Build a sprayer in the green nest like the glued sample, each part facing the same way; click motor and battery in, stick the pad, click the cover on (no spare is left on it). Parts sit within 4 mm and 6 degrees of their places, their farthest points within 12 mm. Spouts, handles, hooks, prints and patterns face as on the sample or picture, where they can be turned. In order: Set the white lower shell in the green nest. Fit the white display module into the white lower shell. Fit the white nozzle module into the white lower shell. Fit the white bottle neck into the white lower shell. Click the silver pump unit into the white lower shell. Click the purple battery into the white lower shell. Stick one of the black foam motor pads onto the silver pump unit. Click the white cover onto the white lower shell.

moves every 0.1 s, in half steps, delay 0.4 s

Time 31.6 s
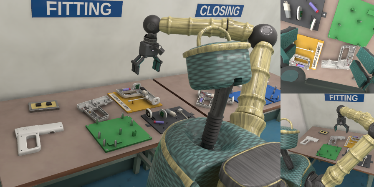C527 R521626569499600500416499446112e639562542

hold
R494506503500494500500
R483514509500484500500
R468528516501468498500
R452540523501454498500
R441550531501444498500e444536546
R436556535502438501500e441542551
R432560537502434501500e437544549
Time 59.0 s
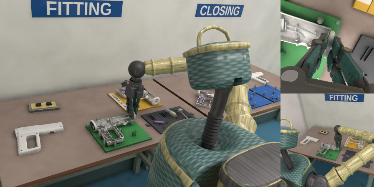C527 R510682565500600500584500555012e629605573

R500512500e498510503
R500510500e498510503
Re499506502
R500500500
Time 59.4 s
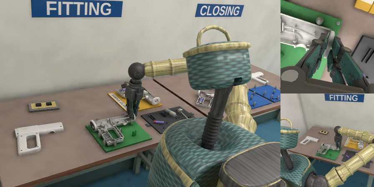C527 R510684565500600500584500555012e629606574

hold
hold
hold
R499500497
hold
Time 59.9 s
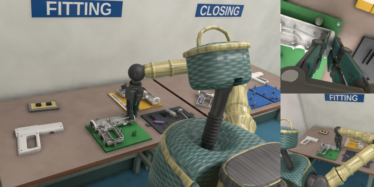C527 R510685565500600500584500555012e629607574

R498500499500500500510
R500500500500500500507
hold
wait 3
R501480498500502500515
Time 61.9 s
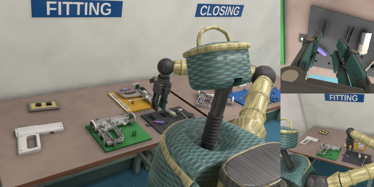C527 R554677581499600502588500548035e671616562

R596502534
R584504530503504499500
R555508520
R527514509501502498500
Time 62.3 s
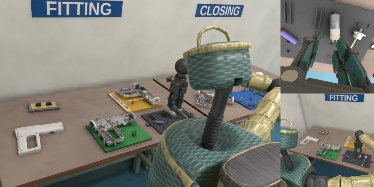C527 R576678589498600504589500545034e690628552

R507512504
R500504500
hold
hold
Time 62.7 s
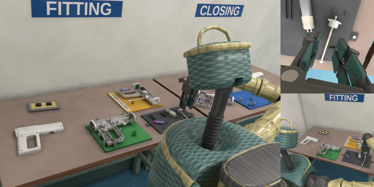C527 R587680593498600505590500543035e699635545

R496518502500500500485
R495538504
R495546504
R496544502
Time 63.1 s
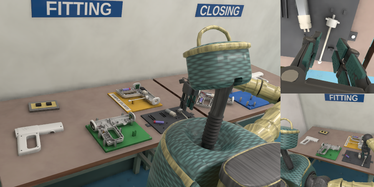C527 R587680593498600505590500543035e700635545

R498534499
R500524500
R500512500
hold
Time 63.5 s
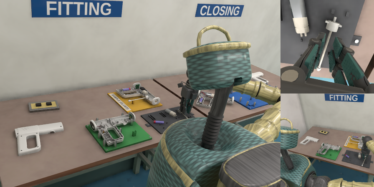C527 R586689594498600505590500543019e699637546

hold
R498500499
hold
hold
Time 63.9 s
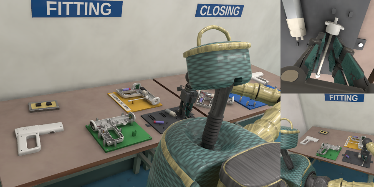C527 R586692594498600505590500543019e699637546

hold
R499500497500500500481
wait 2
R500498500
hold
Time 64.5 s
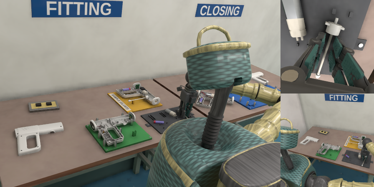C527 R586693594498600505590500543018e699638546

hold
hold
R498476499
R497452498
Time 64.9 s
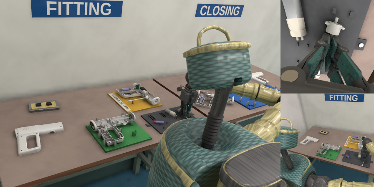C527 R586693594498600505590500543004e699638546

R491430492
R478424485e484480512
R452444470498498499500e468468523
R428472456498496499500
R413488447498496499500
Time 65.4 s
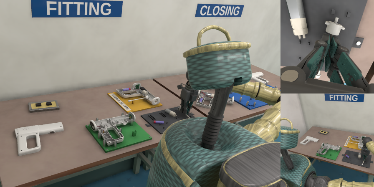C527 R586684593498600505590500543004e699635546

R408494440498496499500
R406498439497496501500
R406500439497494501500e424456540
R405500441e420460539
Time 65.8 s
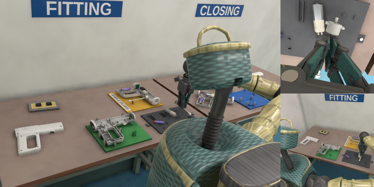C527 R572676585499600504589499545004e689626552

R405500441497496501500e415458536
R406500439497496501500e409456533
R404498438497496501500e404458530
R403498440497496501500e403460528
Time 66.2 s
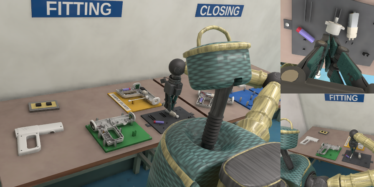C527 R552676572499600503588499548004e673616561

R405500441497496501500e397464524
R407500442499496502500e398466517
R408500443499496502500e397470515
R417506448497496501500e403478511
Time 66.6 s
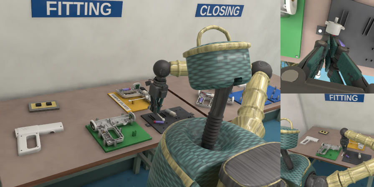C527 R534676561500600501586499550004e652606568

R431516456497496501500e416488510
R459528474e449502508
R483532490e477512508
R497522498
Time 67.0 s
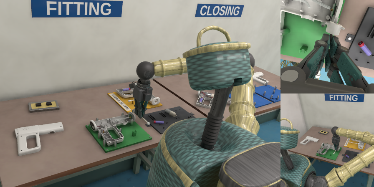C527 R515676548500600501585500553004e629599571

R499508502
hold
hold
hold
